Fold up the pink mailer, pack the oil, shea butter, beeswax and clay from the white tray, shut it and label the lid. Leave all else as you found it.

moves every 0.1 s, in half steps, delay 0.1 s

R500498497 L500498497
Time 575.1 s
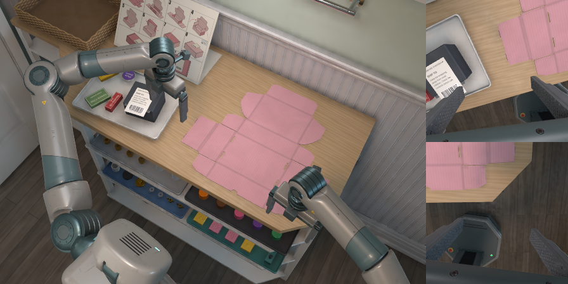C559 R567805361500600500576500435128e613751291 L474799462500600500576500435128e392745445

B505502506
B515507520
B527512535
B533515543
B530513538
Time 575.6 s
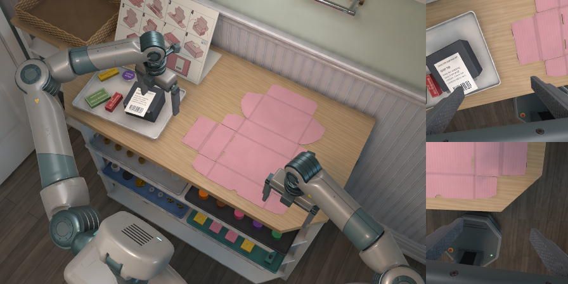C559 R564805380500600500581500442128e616751315 L463799473500600500582500442128e383745449

B518508524
hold
hold
hold
hold
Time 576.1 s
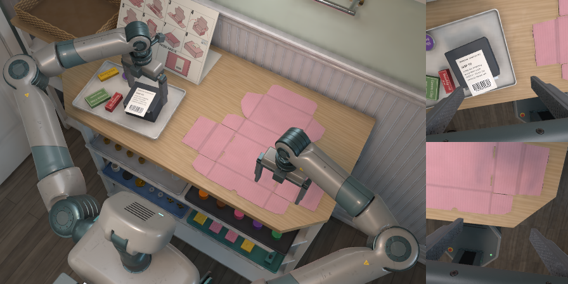C559 R562804388500600500584500445128e616750325 L457798476500600500584500445128e377744450

hold
hold
hold
hold
hold
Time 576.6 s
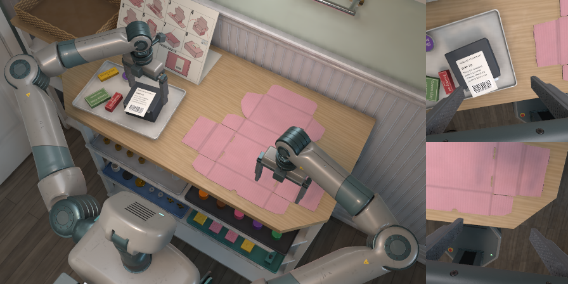C559 R562805390500600500584500445128e616751326 L457799477500600500584500446128e377745450

hold
hold
hold
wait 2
L501498498
L506500502501500498500
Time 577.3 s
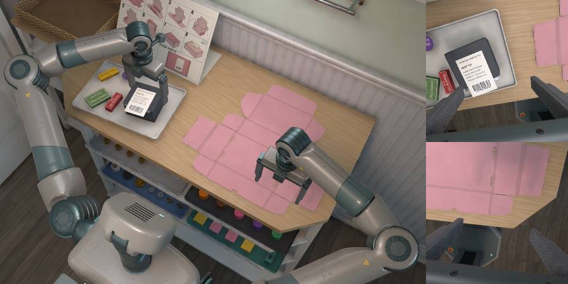C559 R562805390500600500584500445128e616751326 L457799477500600500584500446128e377745450

L512502504503498495500
L518504505505498493500
L521504508504496491500
L526506511505496489500e505502503
L533508516506496487500e506498502
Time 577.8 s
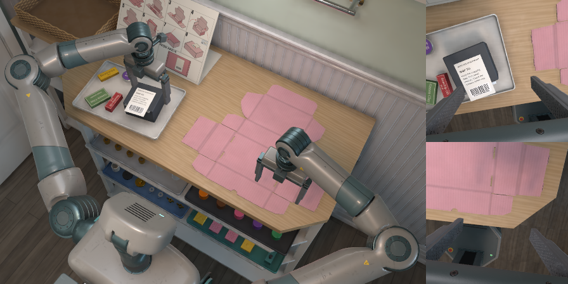C559 R562805390500600500584500445128e616751326 L460800479504600502585498447128e378745451

L538508519509496484500
L544508521508496481500
L548506522509496480500e505504503
L552506524510494478500e507504505
L558504526512494476500e507504505
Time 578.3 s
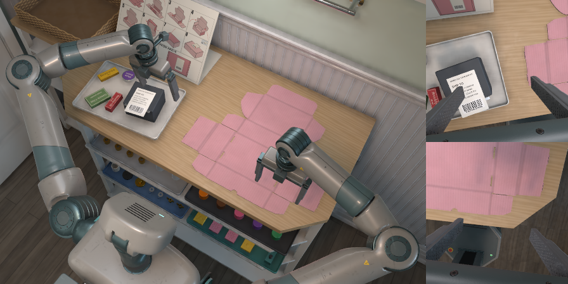C559 R562805390500600500584500445128e616751326 L469802483516599507585490449128e378746451

L562504526511494474500e507506505
L567502530512496472500e507506505
L570498532512494469500e507506505
L573494531514496466500e504510505
L576490531515496464500e504510505
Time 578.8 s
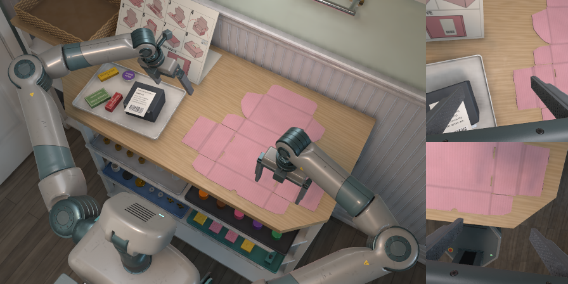C559 R562805390500600500584500445128e616751326 L482803490533593516585478451128e379747452

L577486529514496463500e504510505
L580480529513498460500e505510506
L582476526513498460500e505512506
L582470523513500458500e505512506
L581464517514500456500e505512506
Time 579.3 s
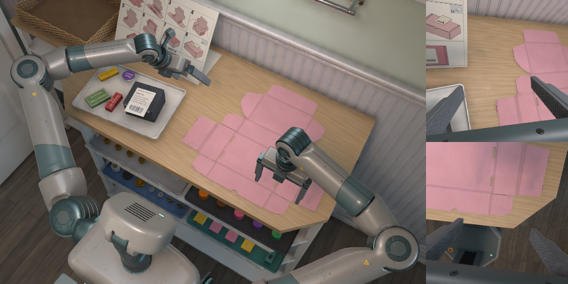C559 R562805390500600500584500445128e616751326 L499800496556579525577461450128e380748453

L579458513513502453500e505512506
L578452508512504452500e505514506
L575446501510508451500e505514506
L571442493511510449500e505516506
L566436485511510449500e505514506
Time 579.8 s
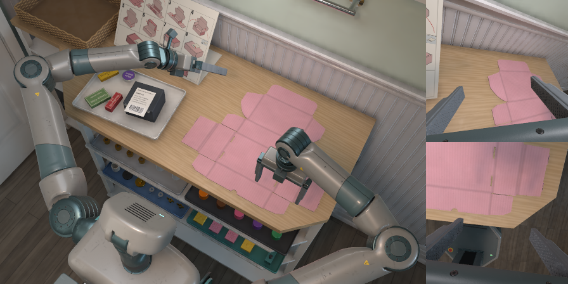C559 R562805390500600500584500445128e616751326 L515792499579554528560442445128e381750454

L560432476509512448500e505514506
L554428467507516449500e507516507
L546428459505520447500e508516506
L537424450505522447500e510514507
L527422441503524446500e510514507
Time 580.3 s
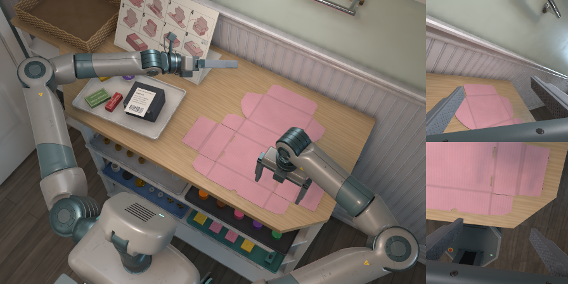C559 R562805390500600500584500445128e616750326 L527778494596520521529428437128e382753455

L518424429503526446500e510514507
L506426421502530448500e510514507
L505432423518530457500e516510509
L518446429553526473500e531504512
L535464436588520486500e546496515
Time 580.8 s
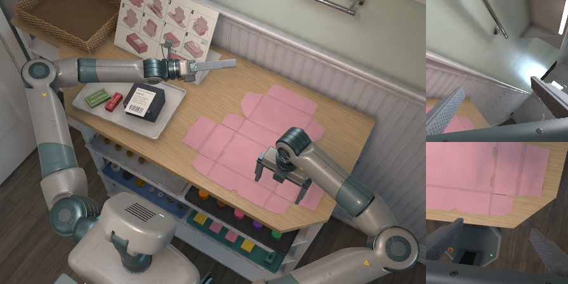C559 R562805390500600500584500445128e616751326 L530763480599485502490429430128e383755456

L548478441609516493500e557490516
L552488443616514495500e562492516
L552496446617512494500
L549506451613512491500
L546514454613514491500e558496511
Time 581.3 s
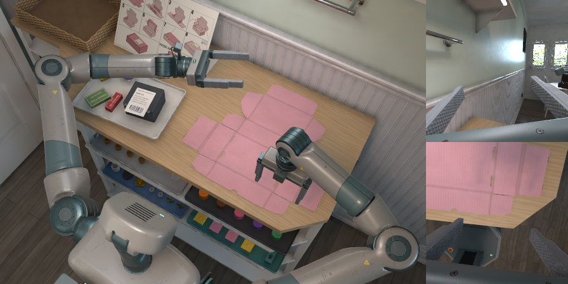C559 R562805390500600500584500445128e616750326 L540759469597487479478498402128e395754459

L545522460612514490500e561498511
L544528465609516491500e559500510
L541532470607518489500e556498507
L531536458607526487500e554498506
L516544443605536486500e550500505
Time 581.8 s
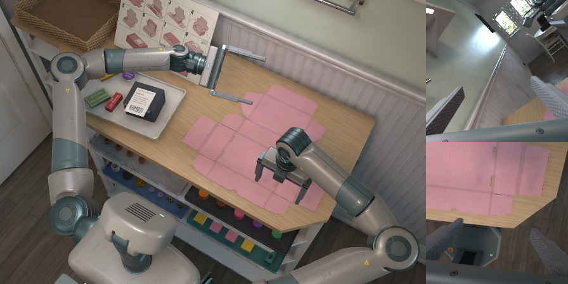C559 R562805390500600500584500445128e616751326 L549765461593504463471570435128e406753460

L498554430602546486500e545502505
L486564429601554488500e544504504
L478572441597556490500e544506504
L473580455593558492500
L469584471587558495500
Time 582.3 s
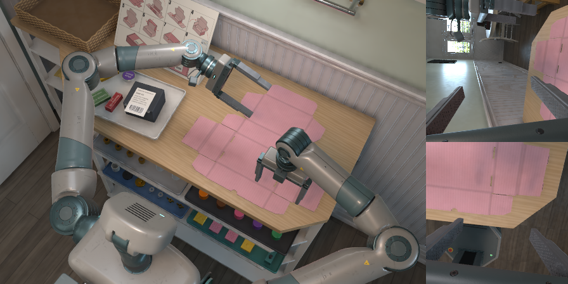C559 R562805390500600500584500445128e616751326 L548777448578530445471595510128e414753461

L463586486583556497500e545504502
L463584501578556500500e543506501
L459582513574554503500e540510501
L460576526570554505500e542506500
L459570535564550506500e539506500
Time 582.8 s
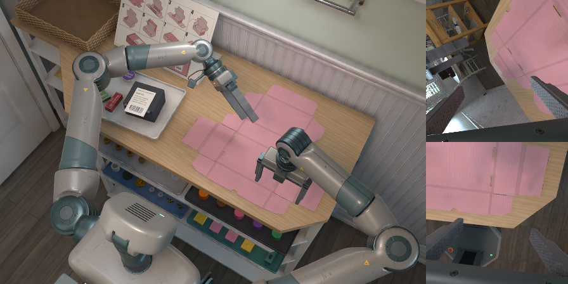C559 R562805390500600500584500445128e616751326 L541795447556562445490571569128e422754461

L460562543560548508500e542504500
L458556549556546510500e537504499
L461548553552544512500e540504499
L461540556549542514500e536506498
L463534557545538516500e534506497
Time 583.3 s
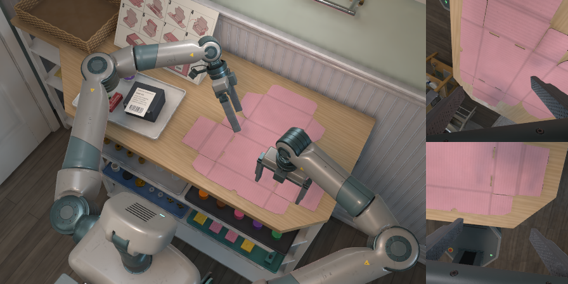C559 R562805390500600500584500445128e616751326 L533808457534585460515537592128e428754461

L463528557540534516500e531504497
L467522555537532516500e529502496
L468516553535528517500e528504498
L470510550530526516500e528506498
L472506547527522517500e524508497
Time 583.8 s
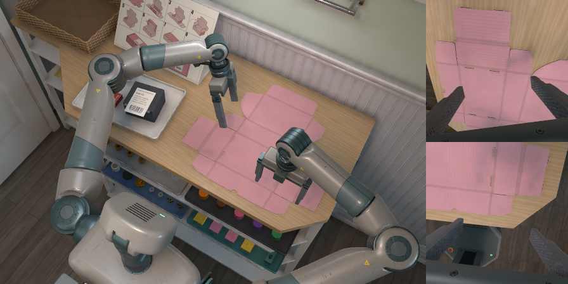C559 R562805390500600500584500445128e616750326 L526813469517596480535514593128e433755461

L473504542524520514500e523506499
L475502539521518515500e519504497
L479498534518516513500e517504497
L482496529515514510500e518504498
L484496523513510509500e516504499
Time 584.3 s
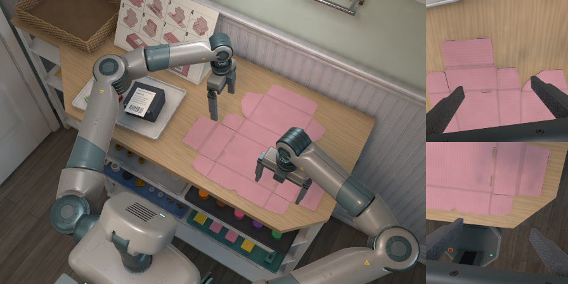C559 R562805389500600500584500445128e616751326 L521814478505600493547503588128e436755460

L487498518511508508500
L488498514508506506500
L493496510505504503500
hold
hold
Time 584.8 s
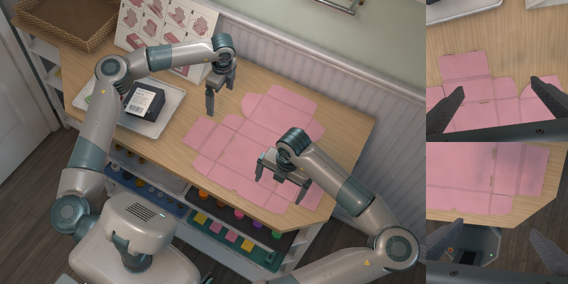C559 R562805389500600500584500445128e616751326 L519814482500600499551500586128e437755460

hold
hold
hold
L498498496
L496496495
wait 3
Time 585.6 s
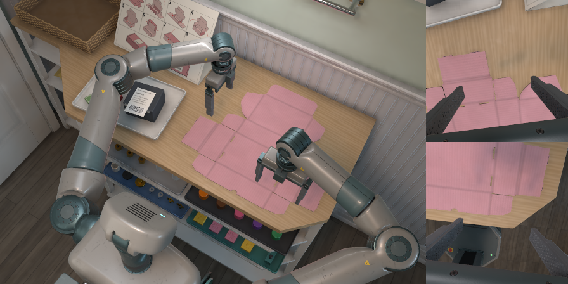C559 R562805389500600500584500445128e616751326 L519814482500600500551500586128e436755460

R503500502500504500479 L498502499500500500468
R527514524500528500500 L498514499
R553530549500556500475 L498530499500500500460
R574544569500578500500 L498542499500500500466
R583550577501586498479 L498546499500500500460
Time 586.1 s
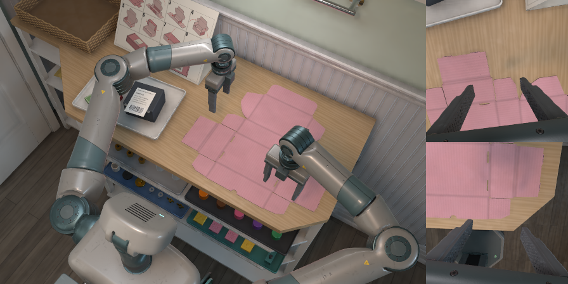C559 R567807394499600499572500431085e617753327 L518816482500600500551500586073e436757460

R584550578501588498500e497520522 L500546497500500500468
R586548577501588498479 L498546496500500500460
R584548578501588498500 L500546497500500500468
R586548579501588498478 L498544499
R586550579502590497500 L498532499
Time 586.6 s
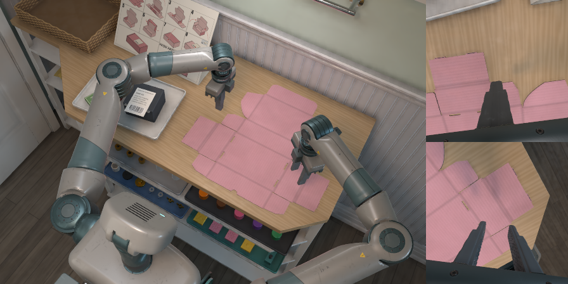C559 R585818411499600499517499402028e615758333 L519827482500600500551500586000e436762462

R586550579502590497479
R586548579502590497500
R579544575502584497500
R558532553502560497500
hold
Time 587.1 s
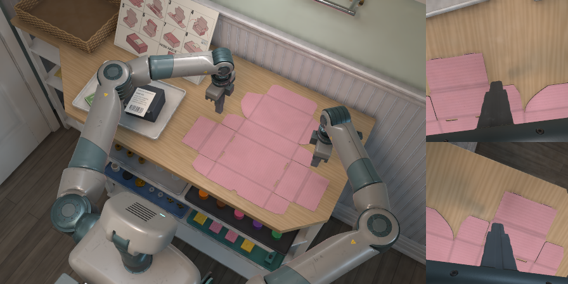C559 R603828427499600499456499410000e611763343 L519830482500600500551500586000e436763462

hold
hold
hold
hold
L498500499
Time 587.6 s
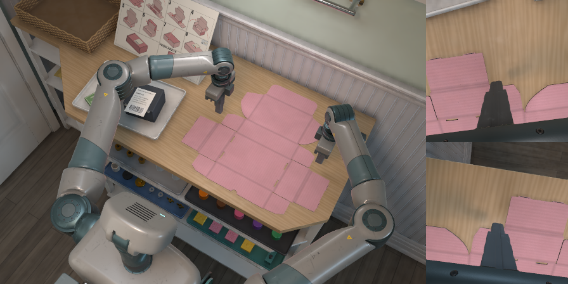C559 R605830429500600500448500414000e611764344 L519830482500600500551500586000e436763462

hold
R498496499 L498500499
hold
hold
R497496498
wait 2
R498498499
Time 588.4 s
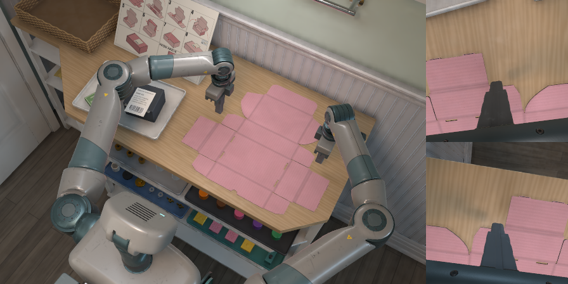C559 R605830429500600500449500414000e611763344 L519830482500600500551500586000e436763462

R498520499 L497520498
R499558502 L496558499
R496580502e498538513 L496580499
R494572501 L497570498
R491544499 L500544493
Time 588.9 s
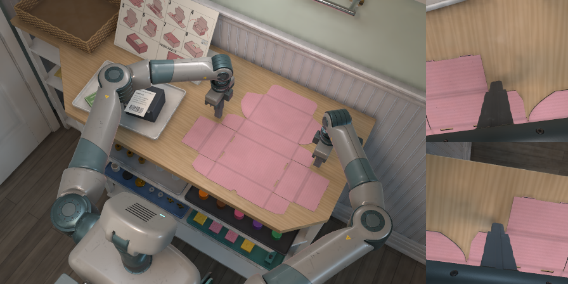C559 R605840430500600500448500414000e611768345 L518841482500600499551501586000e435769462

R485518494 L500516486
R491504474500504500500 L516504474501504498500
R509500445500510500500 L541504463500510500500
R528500417500516500500 L565504455500516500500
R543500400500518500500 L583504448500520500500
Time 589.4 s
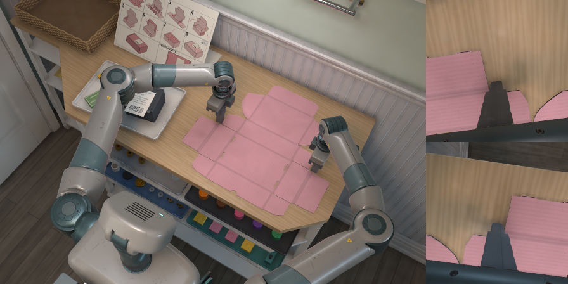C559 R605842423501600500445500417000e615769338 L522842478500600500555500584000e439770462

R500500500500500500500 L501498498500500500510
L497498500500500500505
L498498503
hold
hold
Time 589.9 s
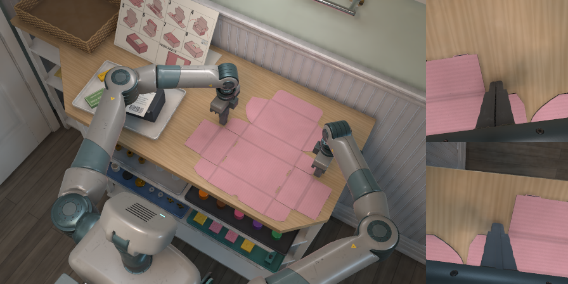C559 R605842423501600499445500417000e615769338 L523842478499600500555500584000e440770462

R499498494502498501500 L474498460500500500540
R497498491503498502500 L451498424501500498540
R492498490 L428498394501500498533
R488498489 L421498382500500500482
R491498484500502500500 L421498379
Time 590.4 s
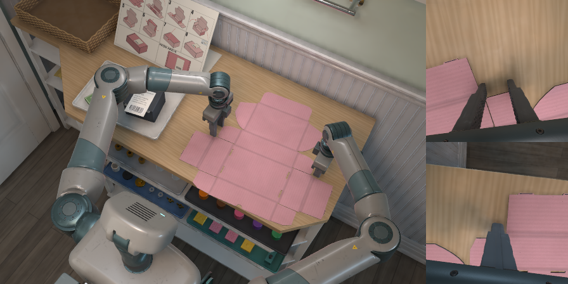C559 R605842422500600501445501416000e615769337 L513842464500600502554499584021e428769463

R500498478500504500500 L421498382497500500479
R512498465500506500500 L421498382e446492501
R520498453500510500500 L427496388
R524498444500512500500 L451496420
R529498437500512500500 L482498456497502500500
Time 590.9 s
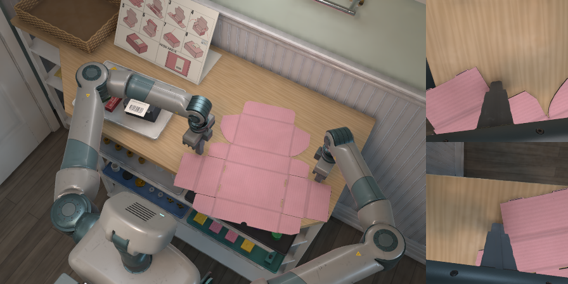C559 R607842415500600501441501419000e618769330 L499842441501600501554498584000e417767464

R529500435500512500500 L504500483
R530500433500514500500 L516500491499504502500
R528498432500514500500e517496437 L521500490499506502500
R529498430499514502500 L526498487500510500500
R529498430499514502500 L533498484500512500500
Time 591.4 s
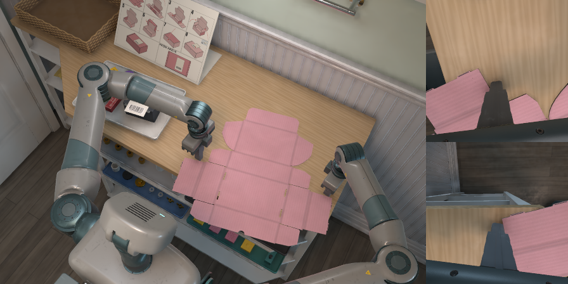C559 R613842401500600501434501425000e623769316 L501842438500600500557500582000e421768464

R528498432499514502500 L537498482500514500500
R527498433500514500500 L541498483500514500500
R525498432498514499500 L543498481500514500500
R524498434498514499500 L543498481500512500500
R523498436500512500500 L543498481500514500500
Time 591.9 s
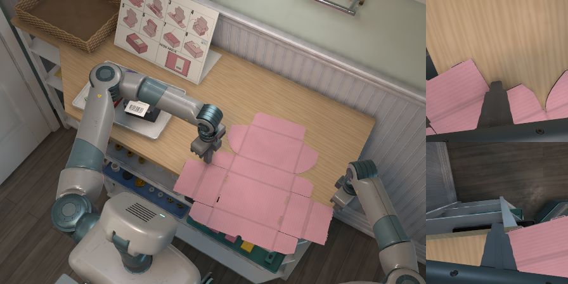C559 R619842387500600501426501432000e625770302 L510842435500600500565500576000e431768463

R519498445500510500500 L543498481501514498500
R515498457500508500500 L544498482501514498500
R507498473 L545498480500514497500
R502498487 L545500480498514499500
L545500480498514499500
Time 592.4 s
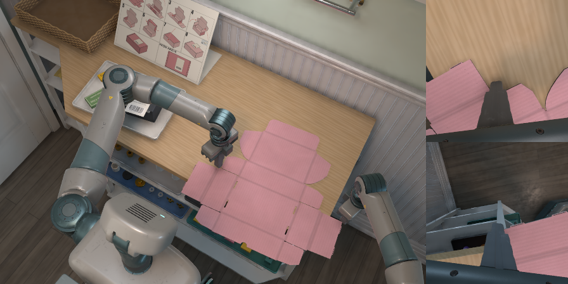C559 R622843379500600501423501436000e625771293 L520842431500600500572500569000e441768461

L544498479500512500500e554496486
L537498482501510498500
L529498486501508498500
hold
R504496501500502500500 L505494496
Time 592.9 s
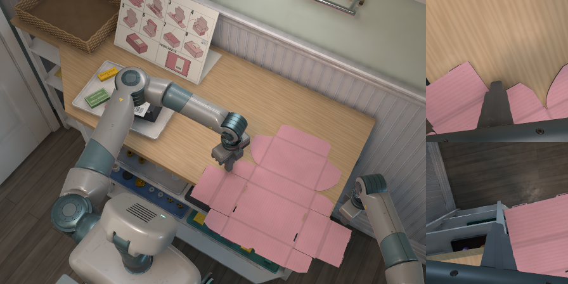C559 R623843379500600501423501436000e625771293 L528842428500600500577500564000e449768459

R541494497505504503500 L496470499
R578494496516506509500 L494446498498500496517
R588506507534510521500e500520444 L510446490486498485500
R572518526553516529500 L530464477471494472524
R555524543567520537500 L547482472459490461500
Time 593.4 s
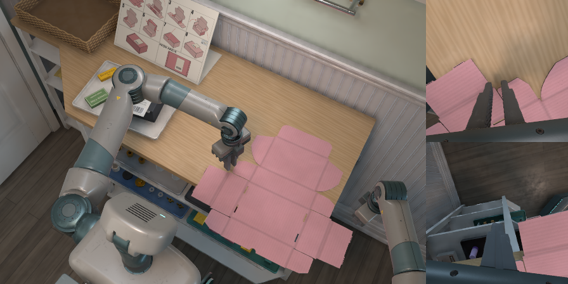C559 R635844380490598516419502441000e625773286 L529835426507600494577499564034e445766460

R548524553572522540500 L555488470453490455516
R550522554575524543500 L557486471453488452500
R552520551576524541500 L558484470451488451517
R556518549576526541500 L557482471453488452500
R553516554575526540500 L555480470453490452517e451598500
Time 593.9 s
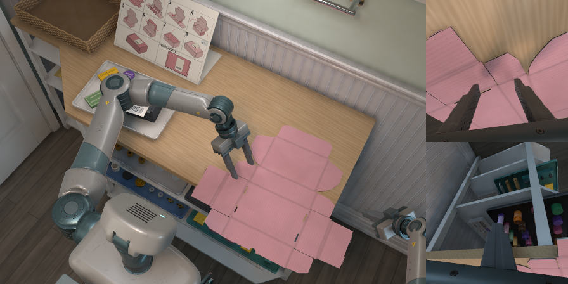C559 R645849391470571564410503456000e624787274 L541832420539585464570498571067e433784463

R525512583569522534500 L555480473453490452500e457600495
R490510620562516526500 L551484472453488452500e458612487
R456506650557510523500 L534514462456482455500e446626479
R446504655552508519500 L513544453464476458500e432630472
R456502613539506515500 L497546459475480470500e444598476
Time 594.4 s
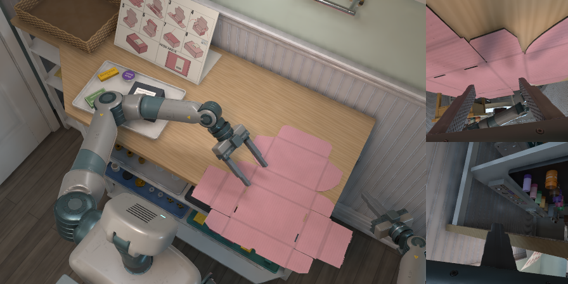C559 R645851414468530590406501466000e622806285 L551833413566554448562500578084e422806461

L494526474
L496504488
hold
hold
hold
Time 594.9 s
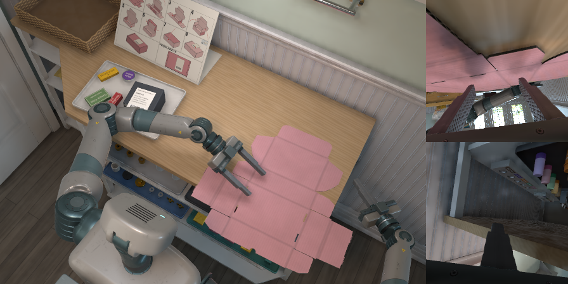C559 R642852422469520593405500468000e620813290 L551836409572545448558500581084e418813459

hold
R494496501
R493494503 L496496499
hold
hold
